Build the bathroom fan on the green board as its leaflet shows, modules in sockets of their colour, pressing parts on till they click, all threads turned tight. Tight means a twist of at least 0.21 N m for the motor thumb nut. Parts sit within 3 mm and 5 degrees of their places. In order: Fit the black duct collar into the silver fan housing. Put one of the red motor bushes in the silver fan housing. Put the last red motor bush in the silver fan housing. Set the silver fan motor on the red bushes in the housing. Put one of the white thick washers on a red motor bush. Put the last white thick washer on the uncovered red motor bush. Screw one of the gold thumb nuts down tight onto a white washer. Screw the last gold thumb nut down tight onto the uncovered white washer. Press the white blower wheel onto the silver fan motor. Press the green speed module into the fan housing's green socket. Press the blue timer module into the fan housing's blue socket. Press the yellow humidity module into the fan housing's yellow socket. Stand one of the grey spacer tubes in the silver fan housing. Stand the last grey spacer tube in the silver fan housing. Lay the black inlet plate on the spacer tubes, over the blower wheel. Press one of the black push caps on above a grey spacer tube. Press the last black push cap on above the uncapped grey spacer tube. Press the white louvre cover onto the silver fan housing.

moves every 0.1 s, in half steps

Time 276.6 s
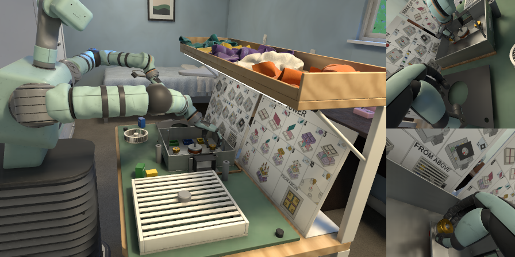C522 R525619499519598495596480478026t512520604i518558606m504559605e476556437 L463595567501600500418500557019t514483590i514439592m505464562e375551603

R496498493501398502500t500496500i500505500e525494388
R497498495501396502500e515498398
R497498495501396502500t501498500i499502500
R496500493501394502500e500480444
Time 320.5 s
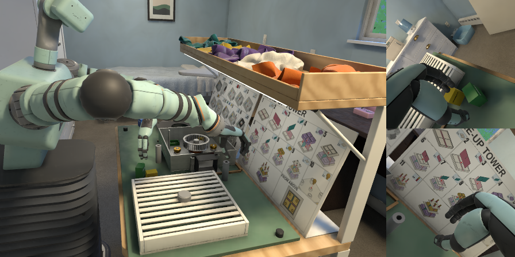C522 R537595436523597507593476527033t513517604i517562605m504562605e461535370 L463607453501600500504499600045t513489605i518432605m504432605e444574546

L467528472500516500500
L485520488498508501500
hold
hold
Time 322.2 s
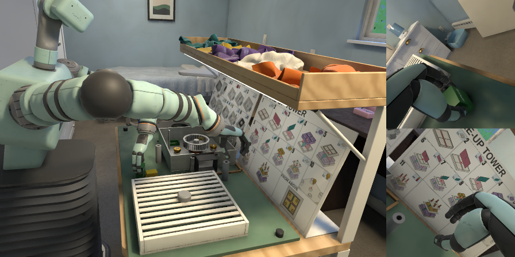C522 R537595436523597507593476527033t513517604i517562605m504562605e461535370 L460619451500600500508500600031t513483605i518440606m504440606e442582543

Lt501490498i500506499m500502499
Lt502475492i500513496m500506497
Lt504464485i499522492m500511495
Lm500512495
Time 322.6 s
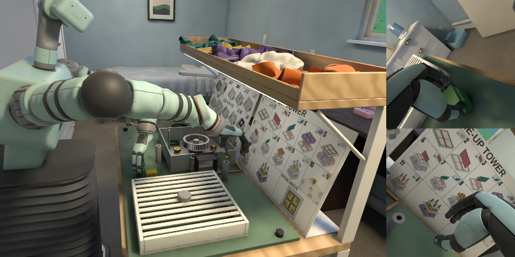C522 R537595436523597507593476527033t513517604i517562605m504562605e461535370 L460619451500600500508500600028t513480604i517440605m504439605e442582543

Lt504465485i499525491m500515495
hold
hold
hold
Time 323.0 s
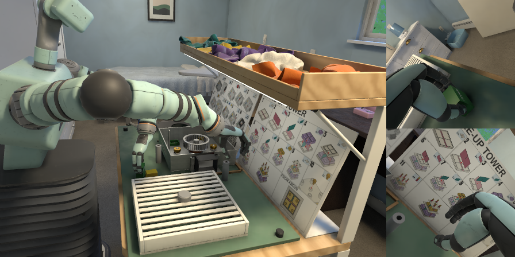C522 R537595436523597507593476527033t513517604i517562605m504562605e461535370 L460619451500600500508500600027t513480605i516440605m503440605e442582543

L498468501
L499436503499498498500
L502410512500492500500
L504392525500482500500
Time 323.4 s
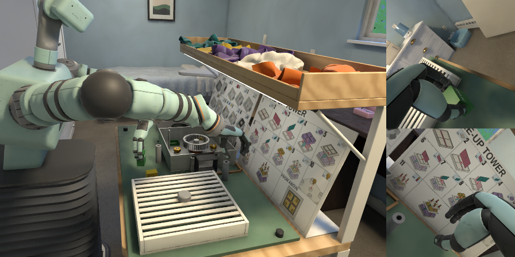C522 R537595436523597507593476527033t513517604i517562605m504562605e461535370 L461604453500600500504500600027t514480605i516440605m503440605e444574544

L510390542500466500500t502465484m501513495
L516400557500452500500
L523420569500442500500e480436562
L524442577500434500500
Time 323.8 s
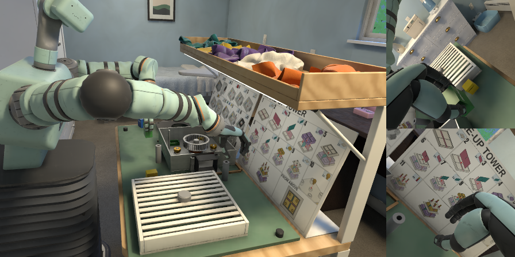C522 R536595436523597507593476527033t513517604i517562605m504562605e461535370 L466585466500600500466500594027t513480604i516440605m503440605e443557556

L525462579500432500500
L527476578500432500500
L525486579501432502500
L525492579501432502500
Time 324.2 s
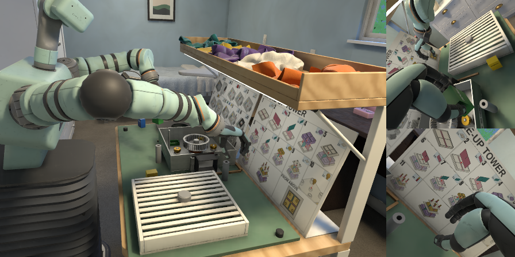C522 R537595436523597507593476527033t513517604i517562605m504562605e461535370 L472581483500600500423500564027t513480604i516440605m503440605e435546568

L526500581500432500500
L526508581500432500500
L525518579502432499500t501465485
L525528579502432499500
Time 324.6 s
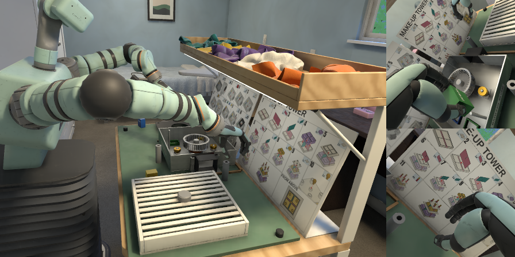C522 R536595436523597507593476527033t513517604i517562605m504562605e461535370 L479584501500600499402500518027t512480604i516440605m503440605e429540575

L524548577503434501500
L524570573503438501500
L519590558502452499500
L510602537502468499500
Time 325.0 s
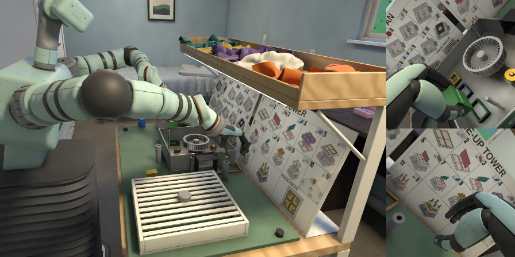C522 R537595436523597507593476527033t513517604i517562605m504562605e461535370 L484601515500600500403500477028t510480604i516440605m503440605e428544577

L503590519500482500500
L499566507
L498534501
L497510499
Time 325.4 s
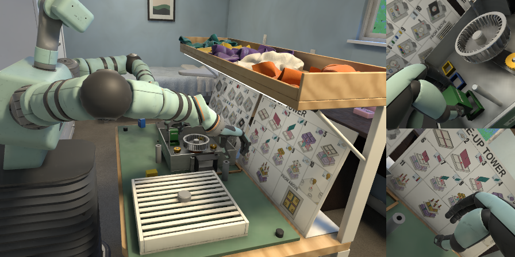C522 R537595436523597507593476527033t513517604i517562605m504562605e461535370 L485613516500600500404500472028t510480604i516440605m503439605e430553576

hold
Lt505465485
hold
L499498498496496497500
L499498498492492497500
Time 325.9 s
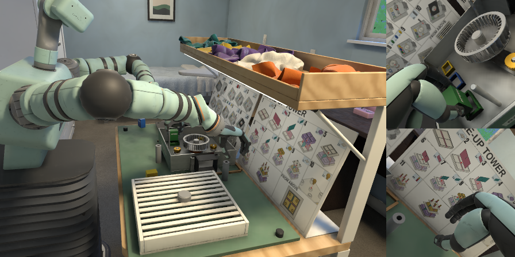C522 R537595436523597507593476527033t513517604i517562605m504562605e461535370 L485613516500600498404500471028t510480604i516440605m503439605e430553576

L499502498493494499500
L497506499
L497508499
L498510501
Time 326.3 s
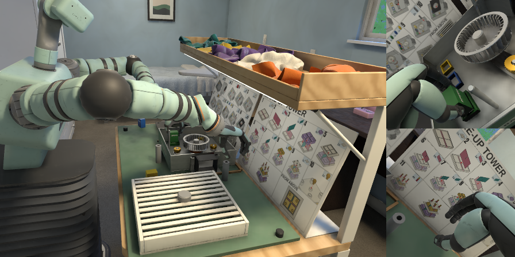C522 R537595436523597507593476527033t513517604i517562605m504562605e461535370 L485615516501600495405499468028t510480604i516440605m503439605e430555576

L498510501t506465485
L496510500
L496510500
L496514500
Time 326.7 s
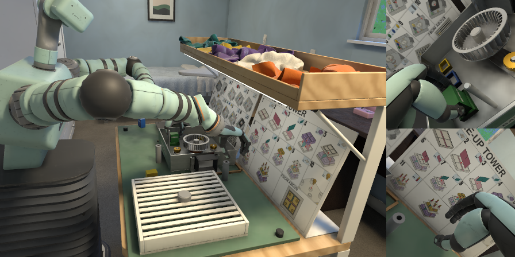C522 R536595436523597507593476527033t513517604i517562605m504562605e461535370 L485617516501600495405500468028t511480604i516440605m503439605e430556576

L496514500
L496516502
L496520502
L496522502
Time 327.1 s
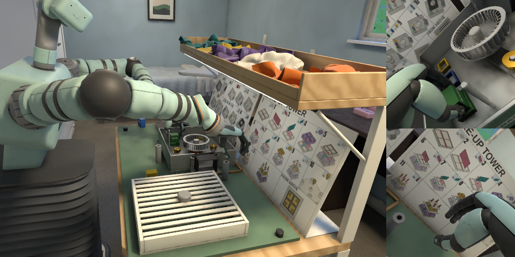C522 R536595436523597507593476527033t513517604i517562605m504562605e461535371 L485618515501600496405500468028t511480604i516440605m503440605e430557576

hold
L496514500
hold
hold
Le496536502
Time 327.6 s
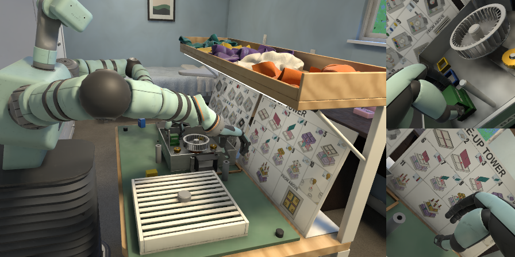C522 R536595436523597507593476527033t513517604i517562605m504562605e461535371 L485619516502600496405500468027t510480604i516440605m503440605e430558576

Le489574506
Le483596502
Le481606494
Le479610486
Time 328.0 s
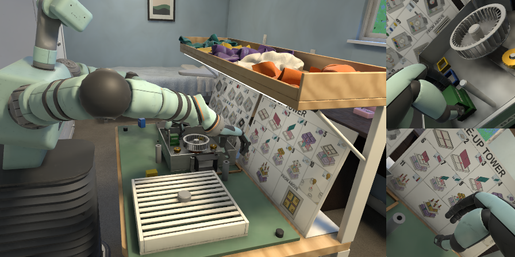C522 R536595436523597507593476527033t513517604i517562605m504562605e461535371 L485619516501600495405500468027t510480604i516440605m503440605e427574577

Le476610476
Le474608466
Le474600459
Le482566469
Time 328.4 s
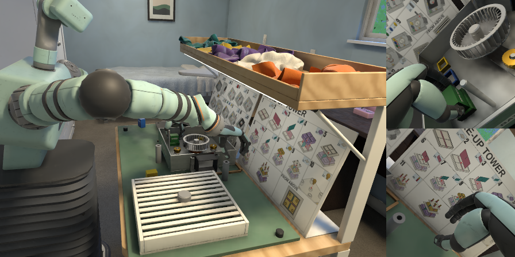C522 R536595436523597507593476527033t513517604i517562605m504562605e461535371 L485619516501600495405500468027t510480604i516440605m503440605e423595571

hold
hold
hold
L496510500t503479493i501514496m500508498
L496506500t500498500i500501500m500501500
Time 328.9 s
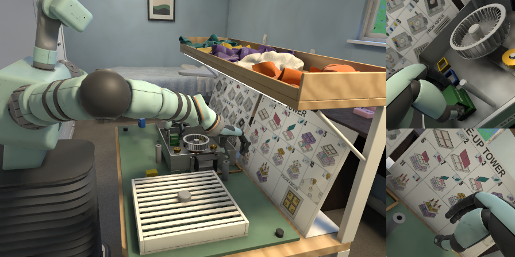C522 R536595436523597507593476527033t513517604i517562605m504562605e461535371 L485619516501600495405500468028t510480604i516440605m503439605e422598569

L496502500t500501500i500499500m500499500
L496498500t500501500i499499500m500499500
L496492500t500501500i499499500m500499500
L496486500t500502500i500498500m500498500
